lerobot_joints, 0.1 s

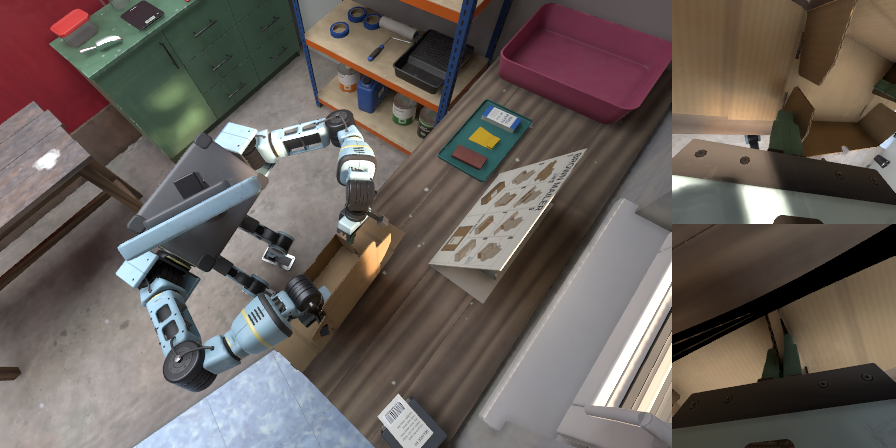R joints 150 26 -101 94 99 -87 89, 580 -118 837, 16 -6 -99, -38 -92 -1, 2. L joints 137 39 -80 95 111 -87 51, 550 124 870, -4 -37 -93, -13 -92 37, 0. Torso joints 205. Base. Camera 786 -182 1841, -28 32 -91, 88 45 -12
{"right_j1.pos": 149.8, "right_j2.pos": 26.3, "right_j3.pos": -100.9, "right_j4.pos": 94.0, "right_j5.pos": 98.6, "right_j6.pos": -86.8, "right_j7.pos": 88.6, "right_grip.pos": 2, "left_j1.pos": 136.9, "left_j2.pos": 38.6, "left_j3.pos": -80.2, "left_j4.pos": 94.8, "left_j5.pos": 111.2, "left_j6.pos": -86.9, "left_j7.pos": 50.8, "left_grip.pos": 0, "t1.pos": 204.9, "forward.pos": 0.0, "left.pos": 0.0, "turn_left.pos": 0.0}

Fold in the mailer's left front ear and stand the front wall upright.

{"right_j1.pos": 149.1, "right_j2.pos": 26.2, "right_j3.pos": -101.1, "right_j4.pos": 93.8, "right_j5.pos": 98.8, "right_j6.pos": -86.4, "right_j7.pos": 88.0, "right_grip.pos": 0, "left_j1.pos": 137.2, "left_j2.pos": 33.3, "left_j3.pos": -80.2, "left_j4.pos": 92.3, "left_j5.pos": 112.2, "left_j6.pos": -88.3, "left_j7.pos": 53.8, "left_grip.pos": 0, "t1.pos": 204.6, "forward.pos": 0.0, "left.pos": 0.0, "turn_left.pos": 0.0}
